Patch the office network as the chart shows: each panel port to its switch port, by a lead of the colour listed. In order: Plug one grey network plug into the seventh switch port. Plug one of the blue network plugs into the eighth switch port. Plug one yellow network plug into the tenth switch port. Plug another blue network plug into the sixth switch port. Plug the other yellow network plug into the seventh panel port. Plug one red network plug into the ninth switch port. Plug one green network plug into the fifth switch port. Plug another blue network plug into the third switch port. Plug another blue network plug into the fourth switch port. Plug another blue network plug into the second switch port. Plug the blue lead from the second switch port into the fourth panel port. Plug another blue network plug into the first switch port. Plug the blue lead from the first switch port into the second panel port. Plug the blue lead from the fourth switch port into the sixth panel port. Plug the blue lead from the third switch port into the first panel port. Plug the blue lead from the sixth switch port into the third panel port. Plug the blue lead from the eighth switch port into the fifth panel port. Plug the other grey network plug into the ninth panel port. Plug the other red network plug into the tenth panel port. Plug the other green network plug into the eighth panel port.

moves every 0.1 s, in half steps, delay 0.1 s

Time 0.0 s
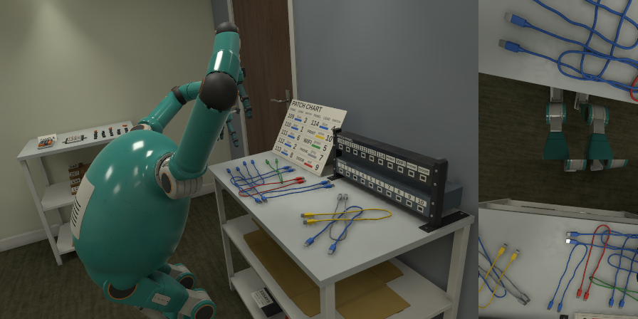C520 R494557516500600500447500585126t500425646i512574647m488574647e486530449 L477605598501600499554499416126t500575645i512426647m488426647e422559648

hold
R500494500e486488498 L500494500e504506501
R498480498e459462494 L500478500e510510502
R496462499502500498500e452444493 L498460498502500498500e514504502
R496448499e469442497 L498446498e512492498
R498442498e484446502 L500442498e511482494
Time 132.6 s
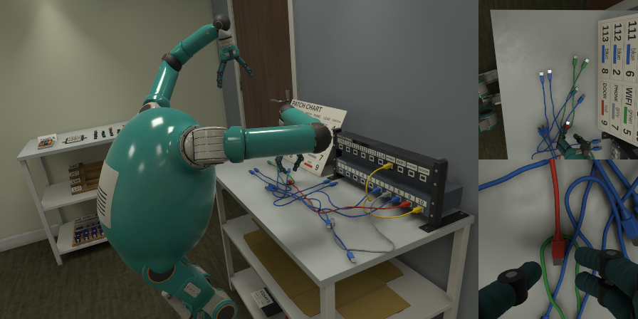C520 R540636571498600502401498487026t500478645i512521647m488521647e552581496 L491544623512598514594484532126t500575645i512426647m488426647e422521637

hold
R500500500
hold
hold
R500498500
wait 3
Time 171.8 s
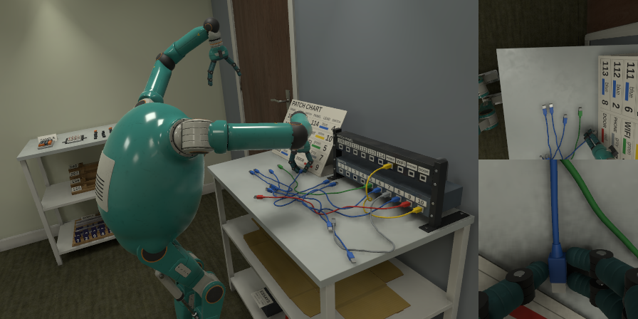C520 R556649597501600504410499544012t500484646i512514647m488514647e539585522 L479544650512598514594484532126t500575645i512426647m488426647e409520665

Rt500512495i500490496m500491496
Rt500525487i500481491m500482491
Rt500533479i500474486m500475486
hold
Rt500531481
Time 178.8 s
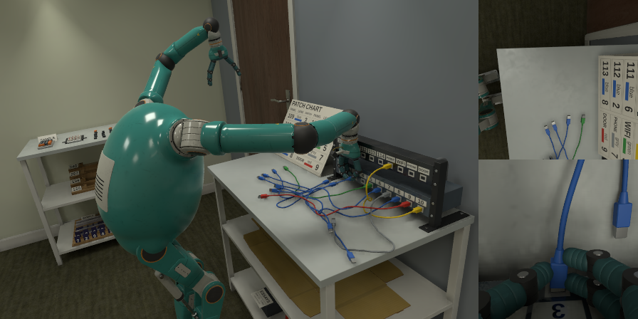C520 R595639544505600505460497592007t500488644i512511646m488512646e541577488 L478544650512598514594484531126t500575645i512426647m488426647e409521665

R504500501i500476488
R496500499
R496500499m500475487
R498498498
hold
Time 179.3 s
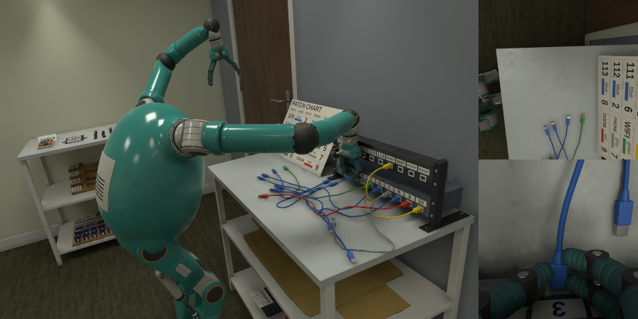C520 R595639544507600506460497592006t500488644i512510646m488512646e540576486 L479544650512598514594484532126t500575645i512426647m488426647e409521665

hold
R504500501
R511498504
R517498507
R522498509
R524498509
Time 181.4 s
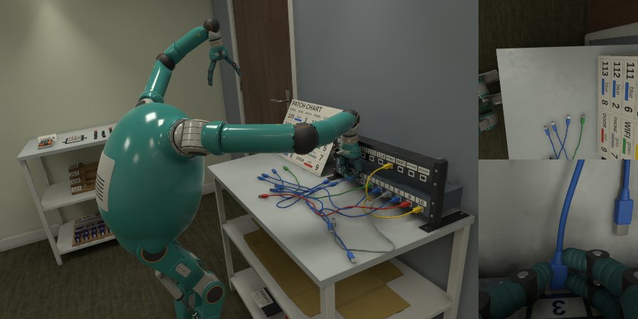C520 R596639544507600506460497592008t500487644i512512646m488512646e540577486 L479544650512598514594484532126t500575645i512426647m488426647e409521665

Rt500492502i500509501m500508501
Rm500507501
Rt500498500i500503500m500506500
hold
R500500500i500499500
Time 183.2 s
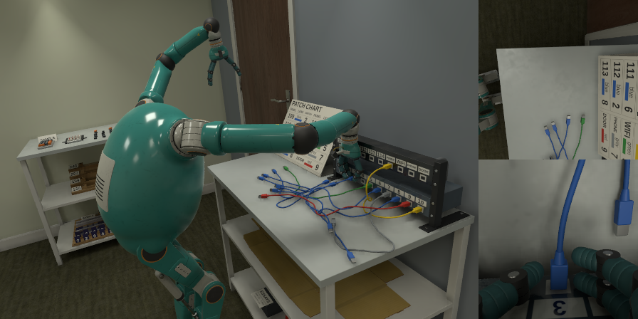C520 R595639543507600506460497592023t500479645i512519647m488520647e540577486 L479544650512598514594484532126t500575645i512426647m488426647e409521665

R457438486500472500500e490460461
R441432485500458502500
R438420493498450502500
R440410505498444502500
R432410518498438502500
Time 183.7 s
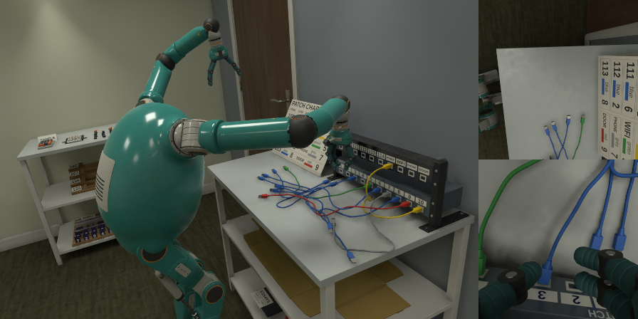C520 R582620541505600507432498573026t500478645i512521647m488521647e537565475 L479544650512598514594484532126t500575645i512426647m488426647e409521665

R419420524496434503500
R401448529496434503500
R386476535498434502500e498484500
R380496536498434502500
R380508536496434503500
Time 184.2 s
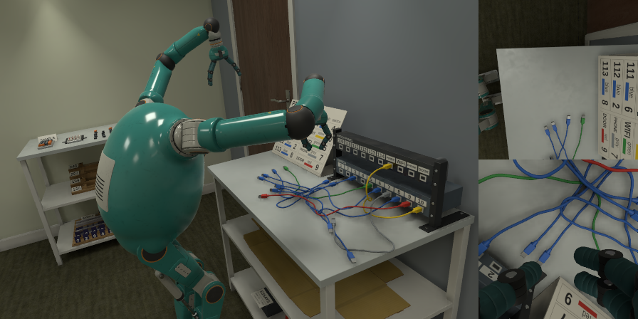C520 R556605549500600506402498520026t500478645i512521647m488521647e536560476 L479544650512598514594484532126t500575645i512426647m488426647e409520665

R392534535496434501500
R404560533498430500500
R427584523498434502500
R450596516498440502500
R463600512500446502500
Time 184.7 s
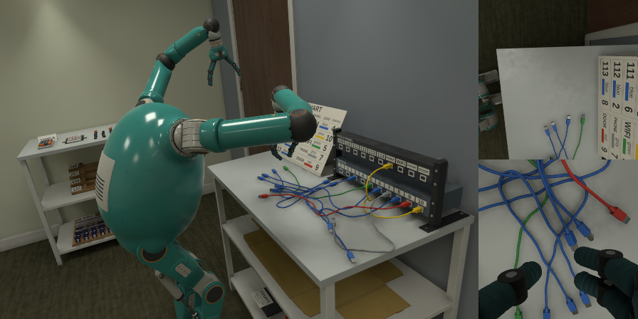C520 R531619557497600502409498459026t500478645i512521647m488521647e540570483 L479544650512598514594484532126t500575645i512426647m488426647e409521665

R469590511500452500500e504542516
R481556507500472500500
R494520503500490500500
hold
hold
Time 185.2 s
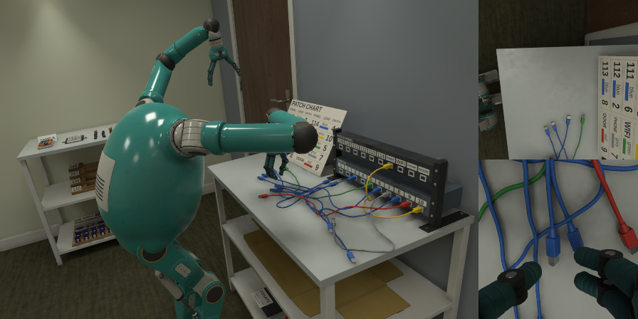C520 R526635559497600500424498435026t500478645i512521647m488521647e540576485 L479544650512598514594484532126t500575645i512426647m488426647e409521665

R496514511500502500500t500504500i500496500m500495500
R489528522t500505500i500495500
R487534524500502500500t500505500i500495500m500495500
R489532524500504500500t500503499i500497499m500497499
R491532518t500511496i500491497m500491497
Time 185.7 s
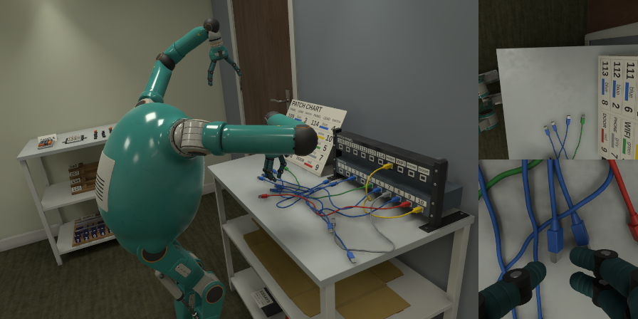C520 R524641563497600500423498436016t500483645i512516647m488516647e541581491 L479544650512598514594484532126t500575645i512426647m488426647e409521665

R494532511t500504499i500497499m500497499
R497530507t500507497i500494498m500494498
R498526502t500492503i500506502m500507502
R500516498
R503506495t500491503i500508502m500508502
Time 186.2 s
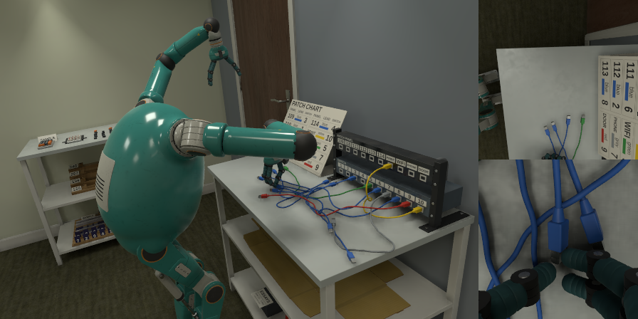C520 R523649566496600500423497437010t500486644i512513646m488513646e541585493 L479544650512598514594484532126t500575645i512426647m488426647e409521665

R505500495t500494500i500506500m500506500
R505500493i500504500
R507500491t500495500i500505500m500505500
R506500489i500505500m500504500
R506500489t500494500i500507500m500505500
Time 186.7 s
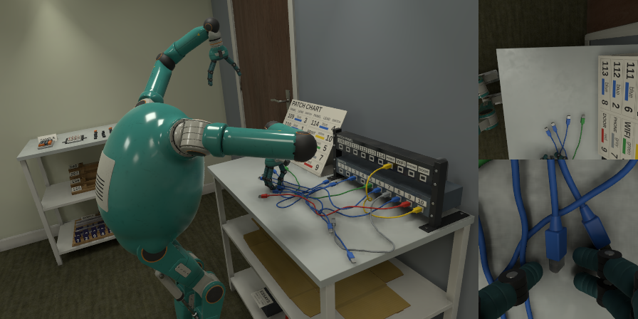C520 R524649564497600500423498437027t500477645i512521646m488522647e540584490 L479544650512598514594484532126t500575645i512426647m488426647e409521665

R506500489t500494500i500506500m500504500
R505500491t500492500i500508500m500506500
R503500493t500495500
R503500493t500494500i500505500m500505500
Ri500504500m500505500
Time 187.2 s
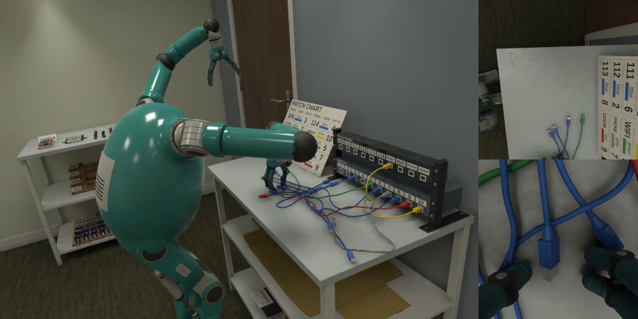C520 R525649561497600500423498437044t500469645i512531646m488529647e540584488 L479544650512598514594484532126t500575645i512426647m488426647e409521665

R499500496t500495500i500504500m500505500
R497500496t500496500i500504500m500505500
R497500496t500496500i500504500m500505500
R495500497t500496500i500504500m500505500
hold
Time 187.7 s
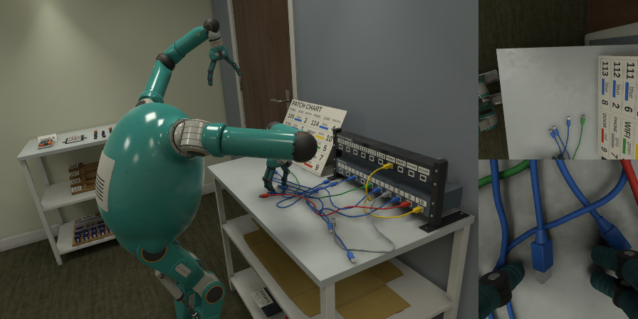C520 R525649560497600500423498437056t500463645i512536646m488536647e540583487 L479544650512598514594484532126t500575645i512426647m488426647e409521665

R498498498
R498486498
R500474500t500504500i500496500m500496500
R502466502t500512500i500488500m500488500
R505464503t500512500m500488500
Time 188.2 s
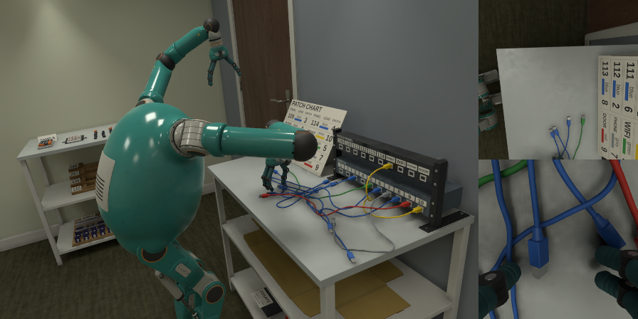C520 R524645560497600500423498437056t500462645i512536646m488536647e540581487 L479544650512598514594484532126t500575645i512426647m488426647e409521665

R509462507t500512500i500488500m500488500
R511464508t500504499i500497499m500497499
R507478507t500515495i500489497m500489497
Rt500502500i500499500m500498500
R500500500t500512497i500490498m500490498
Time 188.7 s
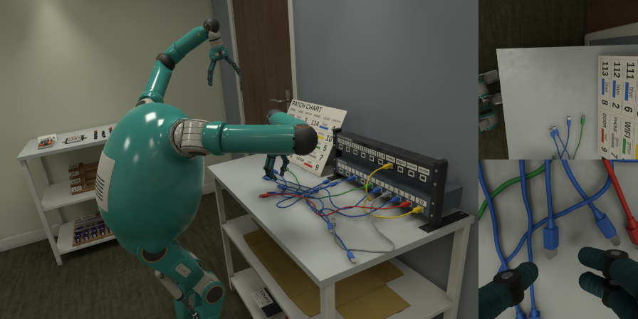C520 R526637562497600500423498437023t500480643i512521645m488521645e541578488 L479544650512598514594484532126t500575645i512426647m488426647e409521665

Rt500497503i500501502m500501502
Rt500506499i500495499m500495499
Rt500494502i500503501m500503501
R502504498503500495500t500501501i500498501m500498501
R503516491517504477500t500501501i500498501m500498501
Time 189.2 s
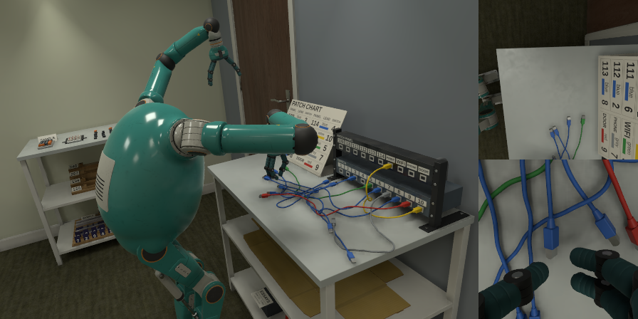C520 R526637562497600501423498437019t500482644i512518645m488518646e540578487 L479544650512598514594484532126t500575645i512426647m488426647e409521665

R504530485532506459500m500496501
R504536485538506454500t500503499m500497499
R502538488534506460500t500511496i500492497m500491497
R501536494522504474500t500503499i500498499m500497499
R502532500510500488500t500507497i500494498m500493498
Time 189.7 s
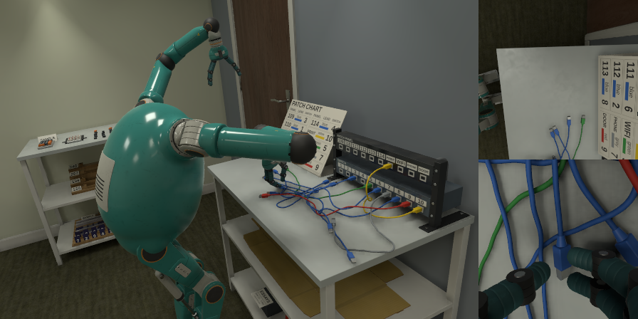C520 R528645559530592526426540446005t500489643i512512645m488511645e536583474 L479544650512598514594484531126t500575645i512426647m488426647e409521665

R507518505t500494503i500502502m500503502
R509508505498500502500m500504502
R513506508488500514500t500493504i500503502m500505502
R516506512478500528500t500495502i500502501
R516508510473500534500i500502501
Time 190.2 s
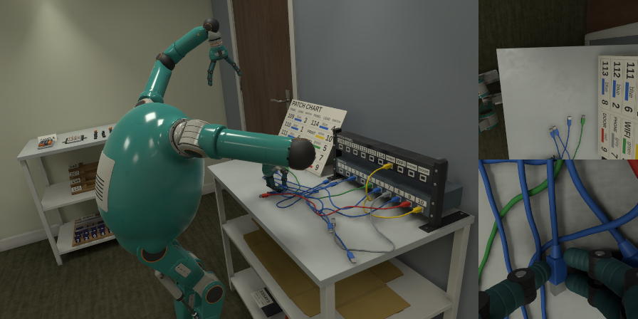C520 R530648560527593523425536444012t500484646i512513646m488513646e537583477 L478544650512598514594484532126t500575645i512426647m488426647e409520665

R511510508473498536500i500502501
R507510505475498534500t500501500i500503501m500502501
R505510503476498532500
R502510502478498528500
R500510500481498523500t500500501i500499500
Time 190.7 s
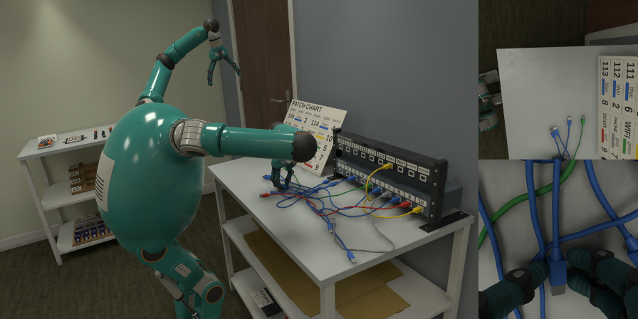C520 R532649562498600502420500440014t500484645i512515647m488515647e540583487 L479544650512598514594484532126t500575645i512426647m488426647e409521665

R495512497495500507500t500500501m500499500
R493512495507500493500i500495500m500494500
R491512493t500499500i500499499m500493499e498496486
R493512495500500500500t500501500i500499499m500498499
Rt500514495i500490496m500490495
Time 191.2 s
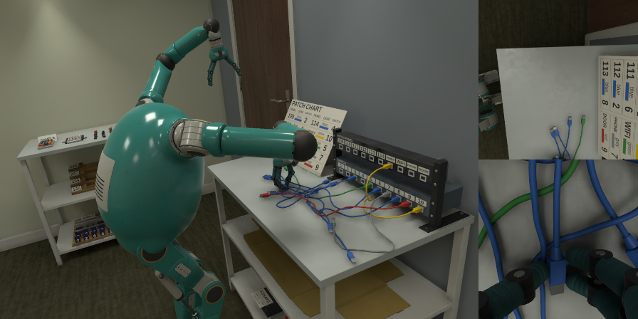C520 R532649561498600502420499440013t500483645i512514647m488512647e540582487 L478544650512598514594484531126t500575645i512426647m488426647e409521665

Rt500526488i500480492m500481491
R495510497t500534480i500474487m500474486
Rm500476487
Rt500532481
hold
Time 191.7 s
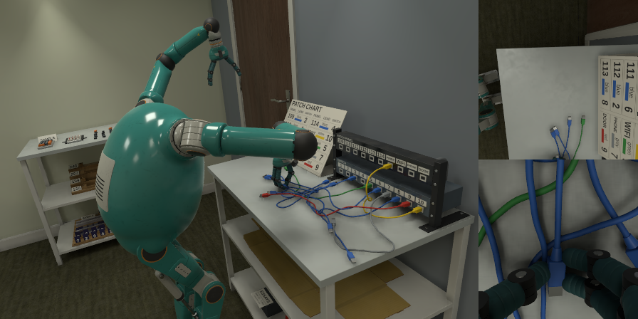C520 R532649562498600502420499440007t500486644i512511646m488510646e540582487 L479544650512598514594484532126t500575645i512426647m488426647e409521665

hold
R497492494
R499478494
R503462495t500529483i500478489m500478488
R501456496t500524488i500482492m500482492
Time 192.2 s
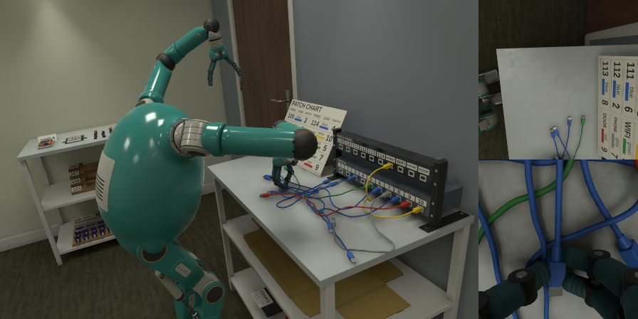C520 R532646561497600501420498440007t500486644i512511646m488510646e540580486 L479544650512598514594484532126t500575645i512426647m488426647e409521665

R500472498t500523488i500483492m500483492
hold
hold
R500500500
hold
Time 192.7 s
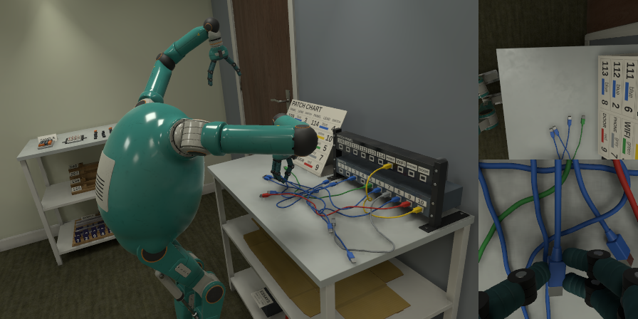C520 R532641560497600501420498440008t500486644i512511646m488510646e540578486 L479544650512598514594484532126t500575645i512426647m488426647e409521665

hold
R508472497500506500500
R515444492500516500500
R532438483500538502500
R547448475499556506500
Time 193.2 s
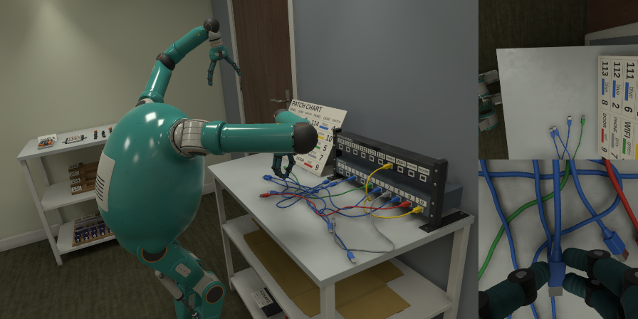C520 R533635560497600501417498445008t500486644i512511646m488510646e540575484 L479544650512598514594484532126t500575645i512426647m488426647e409521665

R560464467499564508500
R565478464501564506500
R569490461503566506500
R569498461503564506500e484480462
R570500457503566504500e485482466
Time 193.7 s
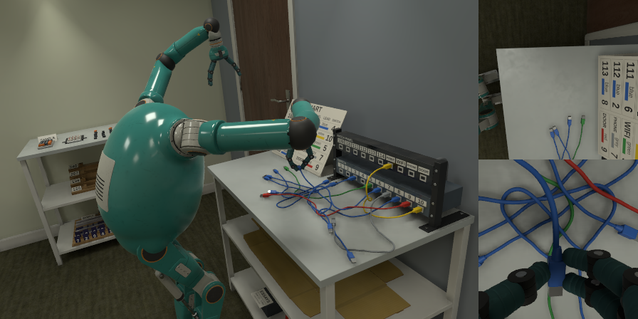C520 R551626550492599506400492505008t500486644i512511646m488510646e536568473 L479544650512598514594484532126t500575645i512426647m488426647e409520665

R568500455503564504500
R566502452503564504500
R566500452504564501500t500525487i500481491m500482491
R563502448506564501500
R567506449506564501500t500528485i500479490m500479490
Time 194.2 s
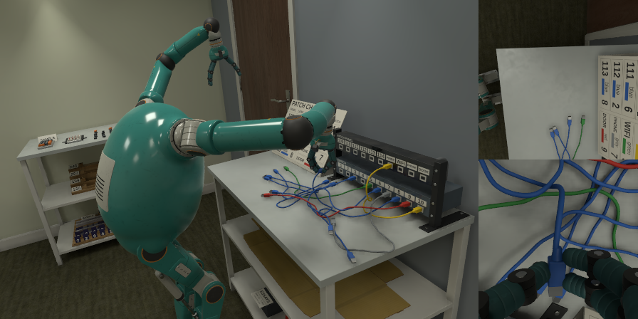C520 R569626537495599514421488560008t500486644i512512646m488510646e532565465 L479544650512598514594484532126t500575645i512426647m488426647e409521665

R571520459504560501500t500530482i500477488m500477488
R572536471504550501500t500532481i500475487m500476487
R562548493502530500500t500531481
R550552511t500528484i500478489m500478489
R543542520t500531481i500475487m500476487e520526541
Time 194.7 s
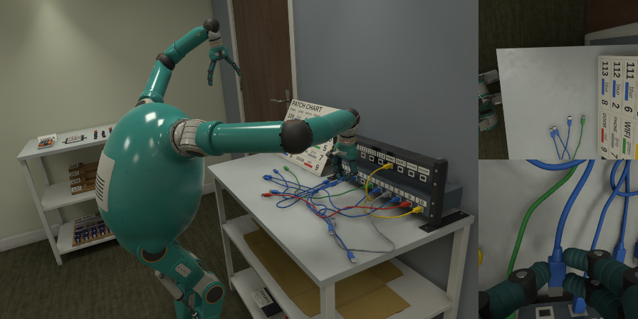C520 R587634529501598519454484587007t500486644i512511646m488510646e534571468 L479544650512598514594484532126t500575645i512426647m488426647e409521665

R539524518
R524510511t500528484i500478489m500478489
R509504503t500524488i500482492m500482492
Rt500523489m500483492
hold
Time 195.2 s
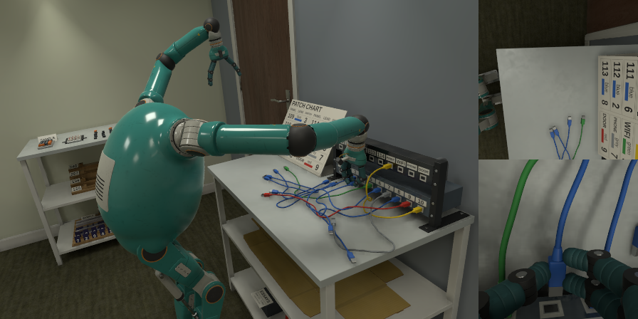C520 R594639532501598518453484587008t500486644i512512646m488510646e536573473 L479544650512598514594484532126t500575645i512426647m488426647e409520665

R500500500
R510500500500498498500
R519500503497498496500
R519500505498498498500
R517500507
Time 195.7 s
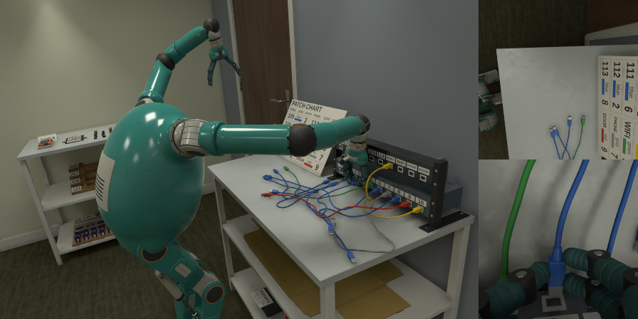C520 R596639532502598517452486587008t500486645i512512646m488510646e537574476 L479544650512598514594484532126t500575645i512426647m488426647e409520665

R519500507
R520500509
R520498509t500525487m500482491
R515498508t500520490i500485493m500485493
R507498503t500507497i500494498m500495498
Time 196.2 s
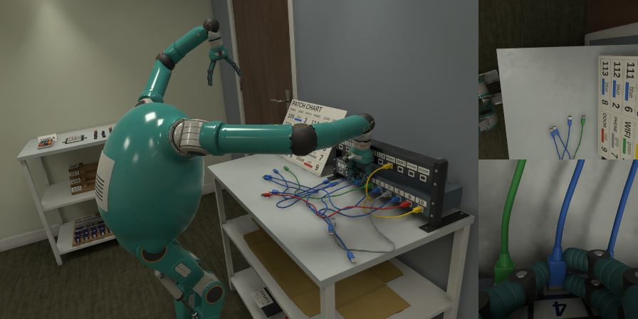C520 R600639534501599517452486587008t500486645i512512646m488510646e539576481 L478544650512598514594484531126t500575645i512426647m488426647e409520665

R498498498t500499500i500501500m500501500
R496500499t500499500m500501500
R494500499
R493498497
R493498497
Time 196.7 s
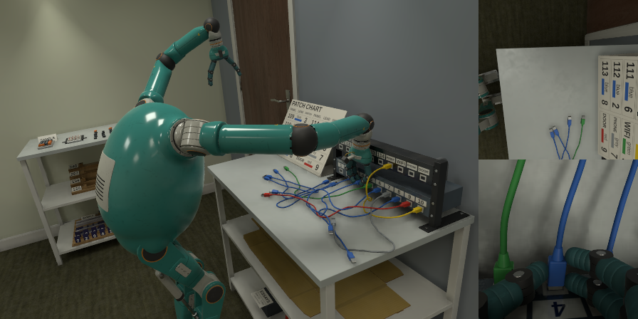C520 R599639534502599517452486587012t500484645i512514646m488512646e538575479 L479544650512598514594484532126t500575645i512426647m488426647e409520665

hold
hold
Rm500499499
Rt500499500i500496500m500501500
hold
hold
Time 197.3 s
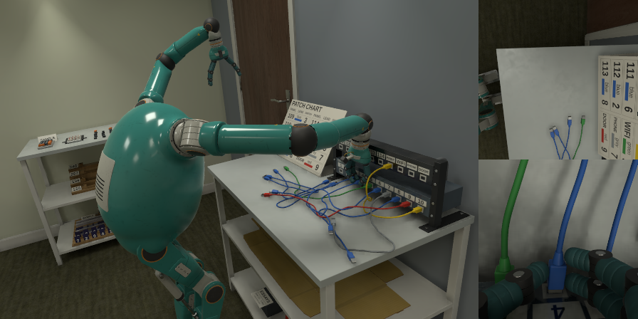C520 R598639533502599517452486587012t500483645i512512646m488513646e538575478 L479544650512598514594484532126t500575645i512426647m488426647e409520665

Rt500505499i500497499m500497499
Rt500518492i500488494m500487494
Rt500528484i500479489m500478489
R507500503t500531481i500476487m500476487
R517500507m500476488
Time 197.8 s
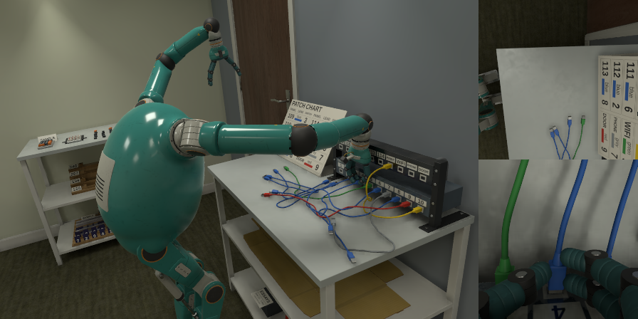C520 R598639533502599517452486587006t500487644i512509645m488511645e538575478 L479544650512598514594484532126t500575645i512426647m488426647e409520665

R522498511t500529483
R522498511
R511500504
R498500500
R494500499
